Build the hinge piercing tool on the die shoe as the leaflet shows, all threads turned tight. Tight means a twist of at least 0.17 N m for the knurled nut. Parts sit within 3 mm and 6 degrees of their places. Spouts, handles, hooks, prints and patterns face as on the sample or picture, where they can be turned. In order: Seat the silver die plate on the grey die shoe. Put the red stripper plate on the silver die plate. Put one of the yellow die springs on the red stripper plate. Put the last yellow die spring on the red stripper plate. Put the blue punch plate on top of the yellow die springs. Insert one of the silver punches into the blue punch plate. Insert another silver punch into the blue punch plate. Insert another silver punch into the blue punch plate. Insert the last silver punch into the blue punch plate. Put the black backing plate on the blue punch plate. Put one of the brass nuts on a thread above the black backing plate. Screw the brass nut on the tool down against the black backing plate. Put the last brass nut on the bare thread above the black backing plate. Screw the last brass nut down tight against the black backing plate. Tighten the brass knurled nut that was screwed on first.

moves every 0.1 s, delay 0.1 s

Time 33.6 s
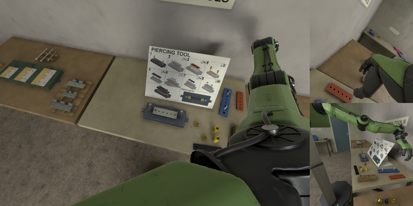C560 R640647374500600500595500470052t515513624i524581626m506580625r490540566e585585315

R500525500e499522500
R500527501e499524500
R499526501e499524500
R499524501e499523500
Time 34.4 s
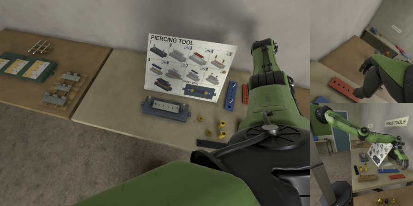C560 R640648374500600500595500470052t515513624i524581626m506580625r490540566e585585315

R500522501e500522500
R500523501e500522500
R500522500e500522500
R500522500e500523500
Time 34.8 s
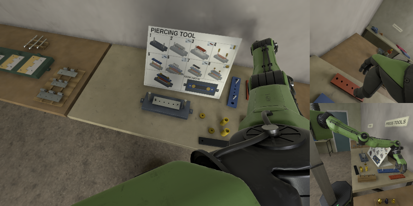C560 R640648374500600500595500470052t515513624i524581626m506580625r490540566e585584315

R500522500e500523500
R500519500e501522500
R500514501e501518500
R500507501
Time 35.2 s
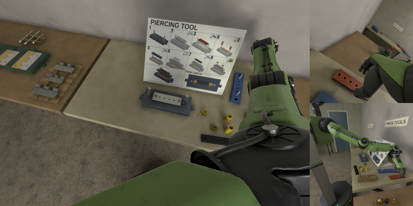C560 R640647374500600500595500470052t515513624i524581626m506580625r490540566e585584315

hold
hold
hold
hold
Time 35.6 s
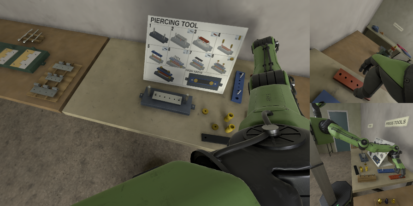C560 R640646375500600500595500470052t515513624i524581626m506580625r490540566e585585315

hold
R500503500
R500509500e500509500
R500517500e500518500
R500521500e500522500
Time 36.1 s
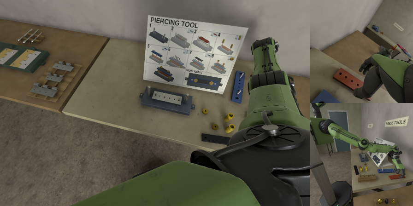C559 R640647374500600500595500470052t515513624i524581626m506580625r490540566e585585315

R500517501e500518500
R500511500e500512500
Re500504500
hold
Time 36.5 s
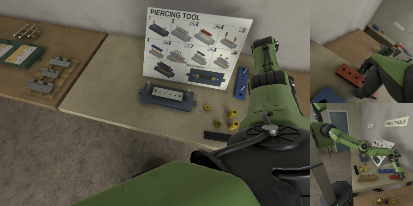C560 R640646374500600500595500470052t515513624i524581626m506580625r490540566e585584315

hold
hold
hold
Rt500506500i500495500m500495500
hold
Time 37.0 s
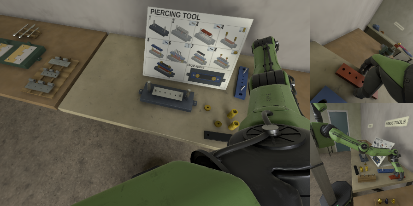C560 R640646374500600500595500470052t515513624i524581626m506580625r490540566e585584315

Ri500495500m500495500
Rt500504500i500494500m500495500
Rt500504500i500494500m500495500
Rt500499500i500494500m500495500
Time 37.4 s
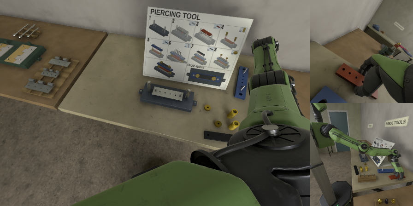C560 R640646374500600500595500470038t515519624i524573626m506572625r490540566e585584315

Ri500494500m500495500
R500500500i500494500m500499500
Rt500501500i499498500
Rt501516497i499493498m500494498r500500498
Rt503531492i498487496m499486495r500500497
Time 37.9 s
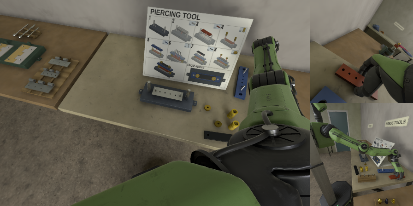C560 R640646374500600500595500470037t515517624i524569626m506570625r490540566e585585315

Rt504540486i498481493m499482492
Ri497481493r500500497
Rt504539485i497479493m499481492r500500497
hold
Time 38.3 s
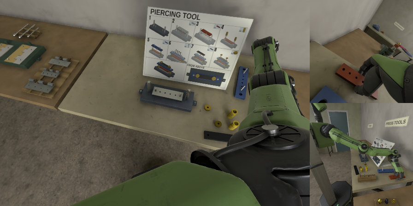C560 R640646374500600500595500470032t515521624i523568625m506568625r490540562e585585315

Rr500500497
hold
R500498500
R500493500r500501497e500493500
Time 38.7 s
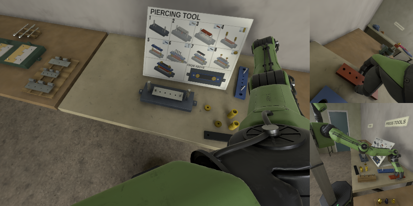C560 R640646374500600500595500470032t515521624i523568625m505568625r490540559e585584315

R500486500e500485500
R499477499e500479500
R499470499t503538486r500501499e501476500
R499469499e501475500
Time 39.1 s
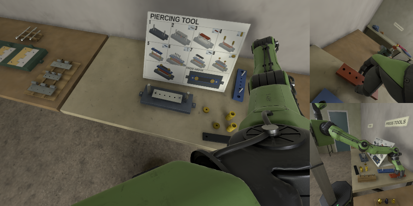C560 R640646374500600500595500470032t515521624i523568625m505568625r490541556e585586315

R500472500e501476500
R500475500e500477500
R500474500e500477500
R499474499e500477500
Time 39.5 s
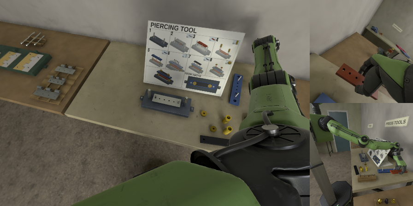C560 R640645374500600499595500470032t514521624i523568625m505568625r490542556e585586315

R499475499e500477500
R499475499e500477500
R499476499e500477500
R499477500e500477500
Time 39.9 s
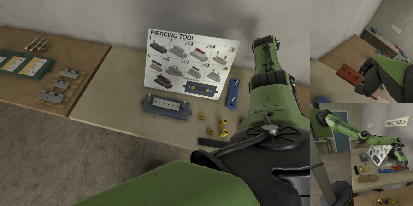C560 R640645374500600499595500470032t514521624i523568625m505568625r490542556e585586315

R499482499e499479501
R499488499e499486501
hold
hold
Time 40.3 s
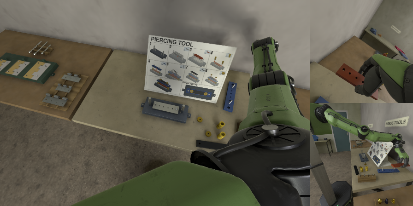C560 R640647374500600500595500470032t514521624i523568625m505568625r490542556e585585315

hold
hold
hold
R496496499500500499500
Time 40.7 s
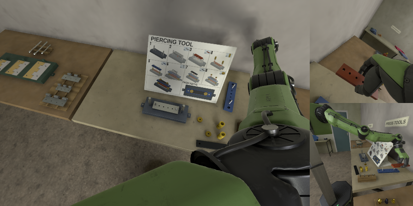C560 R640647374500600500595500470032t514521624i523568625m505568625r490542556e585585315

R491496498498500497500
R483495496497499495500
R476494494496497494500
R469493493497494493500t502539485r500501500
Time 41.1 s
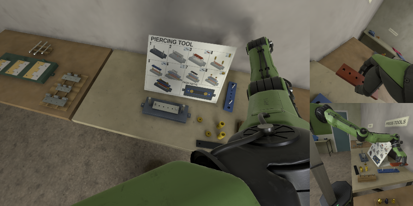C560 R634646373506600496596493472032t514521624i523568625m505568625r490542556e586591310

R464492491498491493500
R460491489499488493500
R459490488500486494500
R460491486501484495500
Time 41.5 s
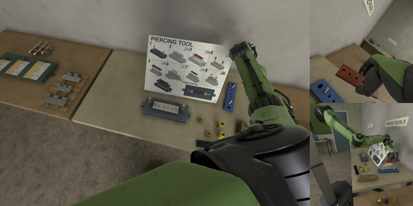C560 R621643369517599496597483485032t512521624i523568625m505569625r490543556e588598301

R461491483502483495500
R462491481502482496500
R464490480502482497500
R465490480502482498500t506539485
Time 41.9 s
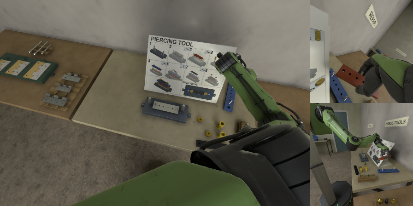C560 R605640361524597504597476509032t512521624i523568625m505569625r490543556e594602288

R465490481502483499500
R469491485502485500500
R476493489502488501500
R483495494501492501500
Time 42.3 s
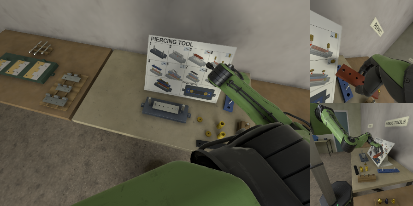C560 R592637354523597512592474531032t513521624i523568625m505569625r490543556e600601279

R490497497500495501500
R495498499
hold
hold
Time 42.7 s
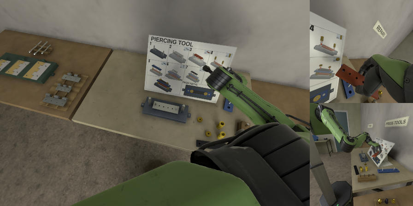C560 R589636352521597514590475536032t513521624i523568625m505569625r490543556e601600277

hold
hold
hold
R498498500
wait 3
B497500504
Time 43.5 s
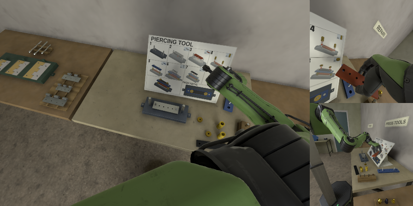C560 R589636353521597514590475536032t513521624i523568625m505569625r490543556e601600277

B490500514
B479500528
R498497498 B468499539
R499497497501499500500 B459499547
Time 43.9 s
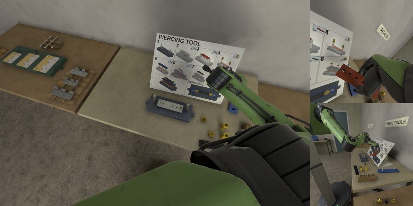C560 R589636352521597514590475536032t513521624i523568625m505569625r490543556e602600276

B453499556
R500498498 B449498563
B447498568
B449498568
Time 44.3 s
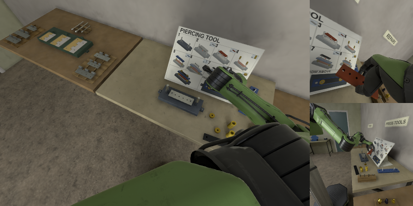C560 R589636353521597515590475537032t513521624i523568625m505569625r490543556e601600277

B453498564
B460499556
B468500544
Rt506539485 B478500531
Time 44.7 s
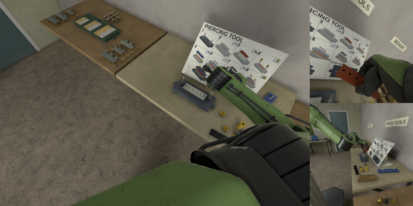C559 R589636353521597515590475537032t513521624i523568625m505569625r490543556e601600278

B488501518
R499499501
hold
hold
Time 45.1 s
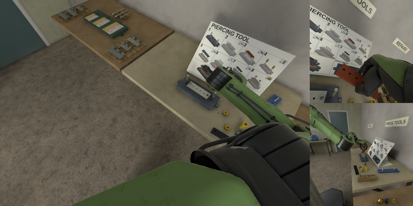C560 R589636353521597515589475537032t514521624i523568625m505568625r490543556e601600277

hold
hold
hold
R499499499
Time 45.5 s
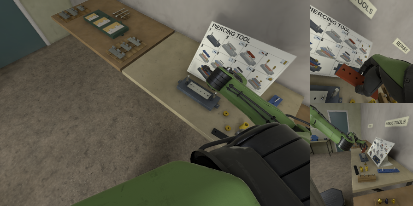C560 R589636353521597515589475537032t514521624i523568625m505568625r490543556e601600277

hold
hold
hold
R496500503499498501500 B500500500
R492502509498496502500
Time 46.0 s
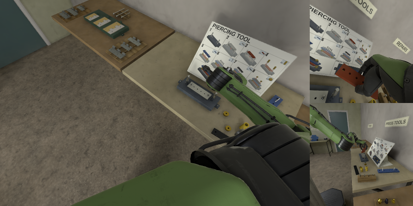C560 R589636353521597515589475537032t514521624i523568625m505568625r490543556e601601277

R487506516497493504500
R483509521496491505500
R478511525495489506500
R475512529495487506500
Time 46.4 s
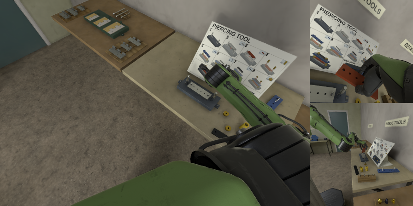C560 R583640360514598511586482548032t514521624i523568625m505568625r490543556e593607281

R473514530495486506500
R473517530495486505500
R476522528495487505500
R480527524496489504500
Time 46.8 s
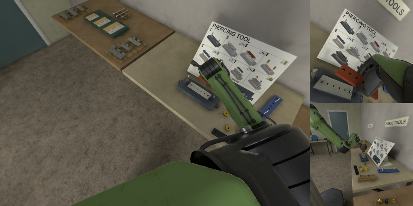C560 R573646371506600505577492563032t514521624i523568625m505568625r490543556e584612286

R487528514497492503500
R495526505498495502500
R499518500499497501500
R500511499
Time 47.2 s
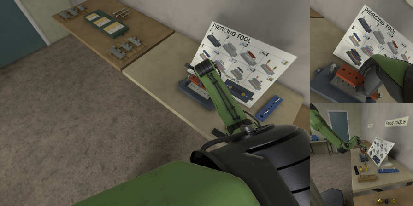C560 R567658377501600500569499572032t514521624i523568626m505568625r490543556e575616289

R500504499
hold
hold
hold
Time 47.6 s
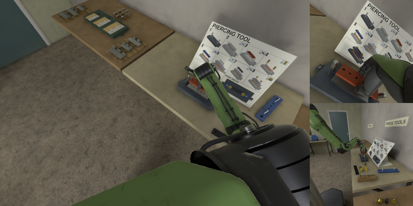C560 R567661377500600500568500573032t514521624i523568625m505568625r490543556e575617288

R499500499
R499507500e500509500
R499516500500500500500e500519500
R499522500e500523500
R499522500e499522500
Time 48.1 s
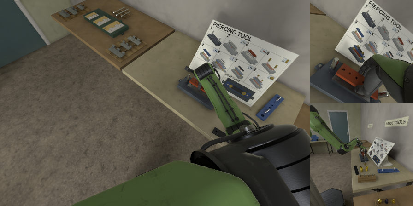C560 R568661377500600500568500573032t514521624i523568625m505568625r490543556e575617288

R499520499e500521500
R499514499e500516500
hold
hold
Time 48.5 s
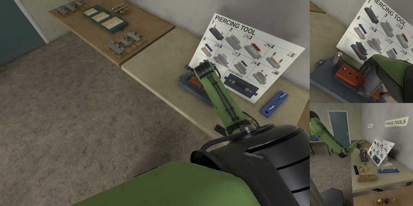C559 R567658379500600501568499573032t514521624i523568625m505568625r490543556e575616290

hold
R500506499499500500500t503523494i499488497m500489496
R500501499t500502500i500499500m500499500
R500500499t500499500i500501500m500501500
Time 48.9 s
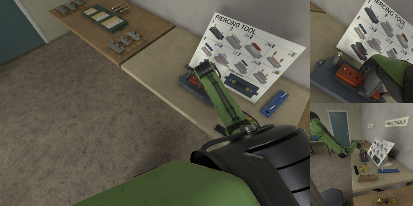C559 R567658378501600501568499573033t514520624i523568625m505569625r490543556e575616289

R500500498499500500500t500498500i500502500m500502500
Rt500497500i500503500m500503500
Rt501494500i500507500m500507500r500499502
R500501500500500500500t501494500i500510500m501510500r500499505
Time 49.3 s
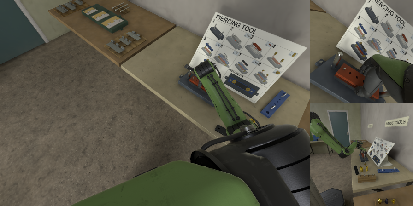C560 R567658377501600500568499573039t513517624i523572626m505572625r490543556e575616289

Rt501497500i500507500m501507500r500499505
Rm501503500r500499505
R500499500t501501500i501500500r500499505
R500494500m500499500r500499504e500495500
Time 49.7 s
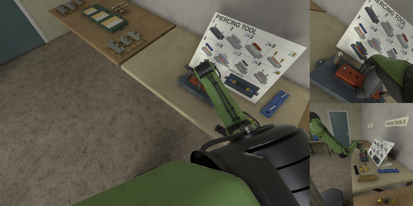C560 R567658377501600500568499573052t514513624i523580626m506580625r490541562e575616289

R500487500r500499503e500488500
R500483500e500483500
R500485499e500485500
Re500492500
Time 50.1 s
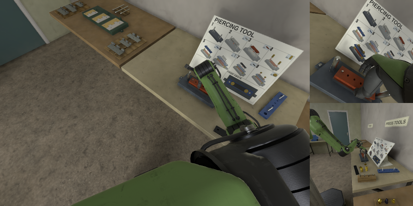C560 R567658377501600500568499573050t515514624i524580626m506579625r490540566e575617289

R500499500
hold
hold
hold
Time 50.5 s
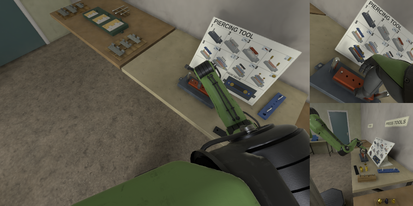C560 R567658377501600500568499573050t515514624i524580626m506579625r490540566e575616289

R502499497t500503500i500496500m500497500
R504500494501500499500t500512500i500488500m500489500
R508501492501500498500t500512500i500487500m500488500
R510501491t500511500i500486500m500488500
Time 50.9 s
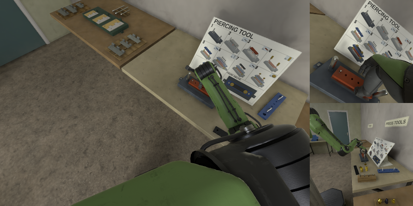C560 R569658376502600501568498573037t515521624i524572626m506573625r490540566e577616287

R510501491500500498500t500510500i500493500m500489500
R508501491500500498500t500509500i500493499m500495500
R507501492500500498500t500503500m500496500
R505500494t500501500i500499500m501500500
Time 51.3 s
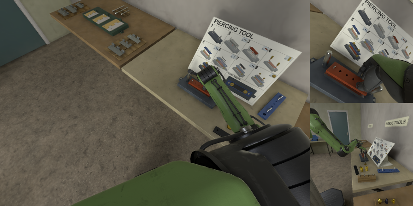C560 R573659372505600502568495573013t515533624i524561625m506561625r490540566e581615284

Rt500507498i499496499m500495498r500500499
Rt500502500i500499500m500499500r499500500
R500500500t501508498i499496499m500496499r500500499
Rt500498501i500501501m500502501r500500501
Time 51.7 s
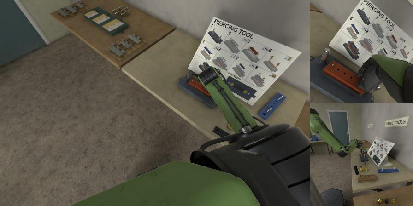C560 R574658371506600502568495573007t515536624i524558625m506559625r490540566e582615283

Rm500501501
hold
R501500500i500501500
hold
hold
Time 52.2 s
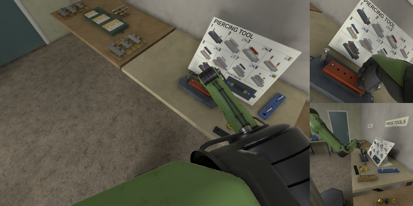C560 R574659371506600502568495573009t515535625i524559626m506559626r490540566e583615283

hold
R500502500
R500508500e501507499
R500514500e501514499
R499515500e501517500
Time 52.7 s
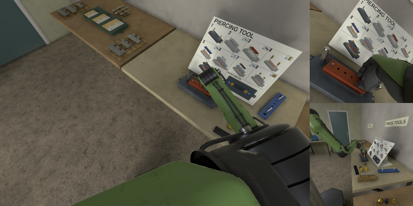C559 R574659371506600502568494573009t515535624i524559625m506559626r490540566e583614283

R501514500500500500500e501512499
R503513500t503497501
hold
Rt504495502
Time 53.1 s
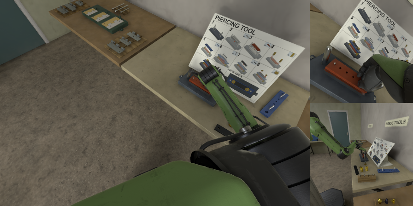C559 R573656373506600504568493573007t512537623i523559625m506559626r490540566e583615285

Rt505495502
Rt506494502
R505509500t507493503
R505502500t507492503e501492497
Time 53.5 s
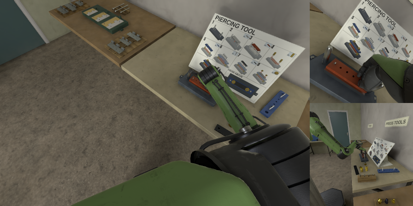C559 R573656372506600503568494573006t512538623i524560626m506559626r490540566e583615285

R505495501t508491503e501485497
R504491501t507491502e501483498
R502492499t501498500e501490499
Rt496503499
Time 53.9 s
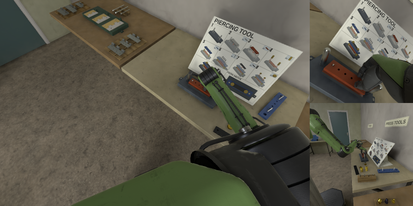C560 R574659371506600502568495573014t520530626i524559626m506559626r490540566e582615282

hold
Rt497503499
hold
hold
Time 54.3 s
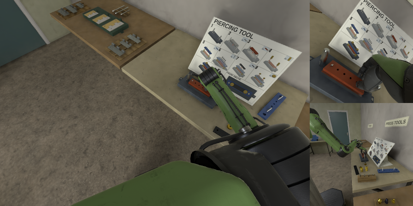C560 R574659371506600502568494573010t516534625i524559626m506559626r490540566e583615282

R497499501
R494500504499500501500
R491500508499500502500
R489500510499500503500
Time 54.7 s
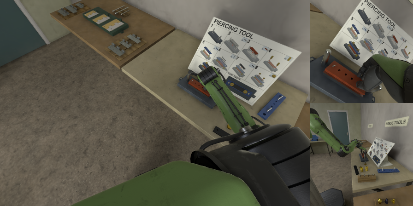C560 R572659372505600501568496573010t515534624i524559626m506559626r490540566e581615284

R489500510
R489499509500500503500
R491499508500500502500
R493500506499500502500
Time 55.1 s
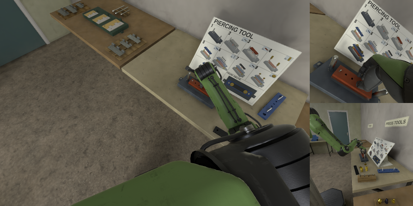C560 R568658376501600501568499573010t515534624i524559626m506559626r490540566e577616287

R496500504
hold
hold
hold
